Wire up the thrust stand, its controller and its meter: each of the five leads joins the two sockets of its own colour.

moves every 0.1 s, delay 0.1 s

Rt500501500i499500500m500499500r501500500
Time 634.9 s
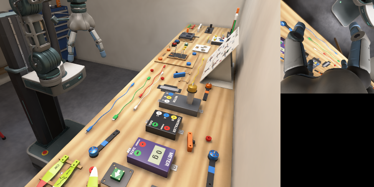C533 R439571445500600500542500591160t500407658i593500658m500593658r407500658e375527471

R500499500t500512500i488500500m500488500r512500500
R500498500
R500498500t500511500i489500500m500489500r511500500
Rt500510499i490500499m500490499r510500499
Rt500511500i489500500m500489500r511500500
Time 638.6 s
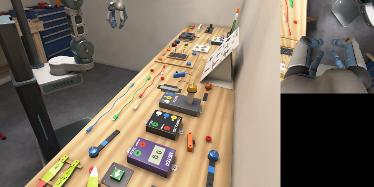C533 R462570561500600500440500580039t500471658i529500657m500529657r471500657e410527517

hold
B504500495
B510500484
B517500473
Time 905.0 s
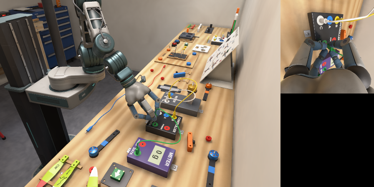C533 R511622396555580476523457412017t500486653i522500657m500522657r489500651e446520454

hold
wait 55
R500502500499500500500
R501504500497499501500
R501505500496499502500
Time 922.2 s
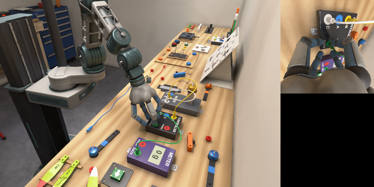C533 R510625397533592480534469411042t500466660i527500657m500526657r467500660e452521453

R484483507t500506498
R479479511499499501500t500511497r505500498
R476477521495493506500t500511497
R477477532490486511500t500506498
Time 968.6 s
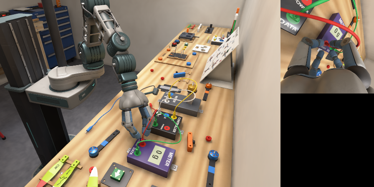C533 R500621373524581446451462421030t500474659i523500658m500523658r472500659e452525457

R493473526508502501500i505500500
R494479534515502502500m500504500r498500499
R496487542520503503500i502500500
R501492546523504504500
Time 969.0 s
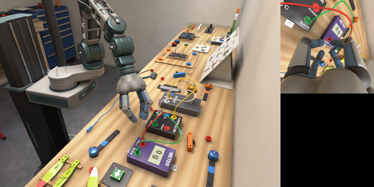C533 R497610385522587456450471418034t500473658i527500658m500526658r473500657e446520467

R507496548524505505500
R512499547525505505500
R515502546525505506500
R517505545525505507500
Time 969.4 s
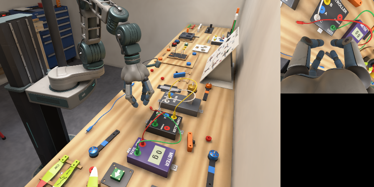C533 R499608406515598486446496416035t500473658i527500657m500527658r473500657e446520467

R518508544524504507500
R517516540524504507500
R516526535523505508500
R513530526520504507500
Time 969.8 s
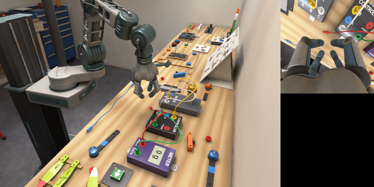C533 R507613428503597523438520424035t500473658i527500657m500527658r473500657e457525453

R509527517516503505500
R504518509511502503500
R502508503
hold
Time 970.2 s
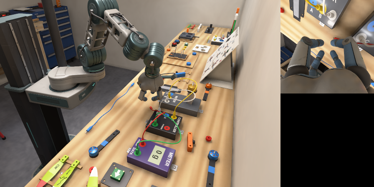C533 R510621434497591541434529431035t500473658i527500657m500527658r473500657e463530444

hold
hold
hold
R501503496499497500500t500501500i499500500m500499500r501500500
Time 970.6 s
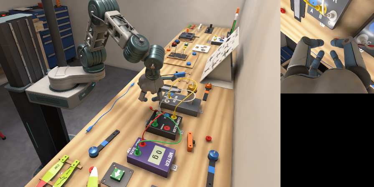C533 R510622435497591542434530431035t500473658i527500657m500527658r473500657e464530443

R504505492497494500500t500504499i494500498m500494498r505500498
R506509488495491499500t500501500i499500500m500499500r501500500
R506511486494489499500t500503499i495500498m500494498r505500498
R504513491495492499500t500501501i500500501m500500501r500500501e508508506
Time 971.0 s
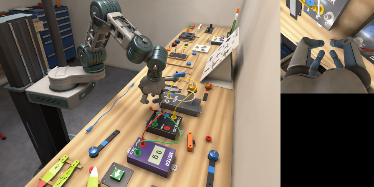C533 R512624431495592538440528425030t500475657i524500657m500524657r475500656e466532442

R502514498497496499500t500503499i497500499m500496499r503500499
R500514503t500506498i492500497m500492497r507500497
R499513504t500503500i497500501m500498501r503500501
R499511503t500501500i499500500m500499500r501500500
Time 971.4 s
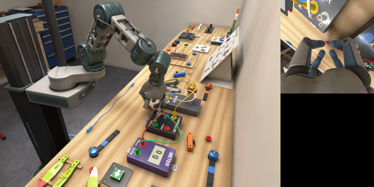C533 R513630430493594534446525419024t500478656i522500656m500521656r478500656e468534444

R499508503t500501501i501500502m500500502r499500502
R500506502t500503501i498500501m500497501r507500501
R500504501
Rt500504500i496500500m500501500r504500500
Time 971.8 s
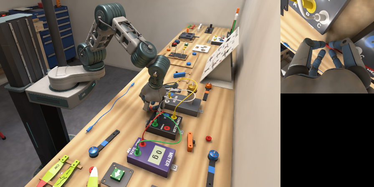C533 R512634431493594533446525419019t500481657i520500657m500519657r480500657e469535445

Rt500505500i502500500r503500500
Rt500502499i497500499m500495498r502500499
Rt500504497i492500496m500489496r508500496
Rt500505497i489500496m500487496r509500496
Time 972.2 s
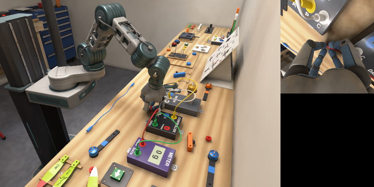C533 R512635431493594533446524419013t500485657i518500657m500517657r486500657e469535445

Rt500503498i493500497m500492497r506500497
R500501500t500502499i496500498m500495498r505500498
Rt500499501i501500501m500499500r501500500
Rt500497502i504500502m500502501r498500501
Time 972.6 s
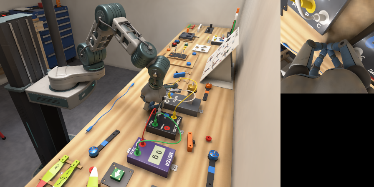C533 R512635431493594533446524419005t500488655i512500655m500512656r490500655e469535445

Rt500499501i501500501m500499500r501500500
Rt500502499i497500499m500496498r504500498
Rt500499500i501500500m500500501r499500500
Rt500503499i497500499m500495498r504500498
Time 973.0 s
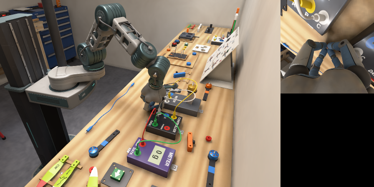C533 R512635431493594533446524419007t500486656i513500656m500512656r489500656e469535445

Rt500506497i492500496m500491495r509500495
Rt500507497i490500495m500488494r511500494
Rt500503499i495500498m500494497r506500497
Rt500499501i501500501m500499500r501500500
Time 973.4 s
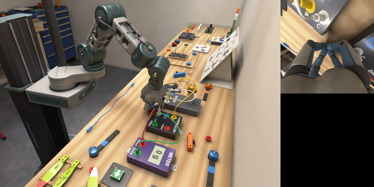C533 R512635431493594533446524419003t500488655i511500655m500511656r490500655e469535445

Rt500499502i502500503m500502502r497500502
Rt500499500i501500500m500498499r501500500
Rt500500501i500500501m500501500r498500501
Rt500502499i497500499m500495498r504500499
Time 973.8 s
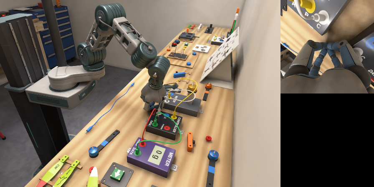C533 R512635431493594533446524419007t500487657i513500657m500513657r488500657e469535445

Rt500506498i492500497m500491496r509500496
Rt500495500i506500501m500506501r493500501
Rt500492501i509500501m500509501r490500501
Rr491500501
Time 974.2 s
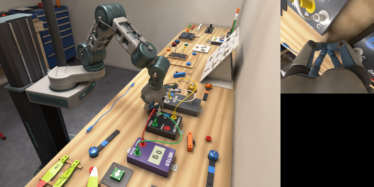C533 R512635431493594533446524419009t500486657i513500657m500513657r487500657e469535445

Rm500505500
Rt500499500i502500500
hold
hold
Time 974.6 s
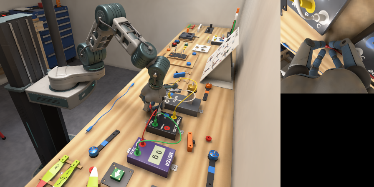C533 R512635431493594533446524419021t500480658i520500657m500520657r480500658e469535445

R500499500
Rt500495500i504500500m500504500r495500500
R500497499t500494500i505500500m500505500r494500500
R500495498t500496500i504500500m500504500r496500500
R500490498t500497500i504500500m500504500r497500500
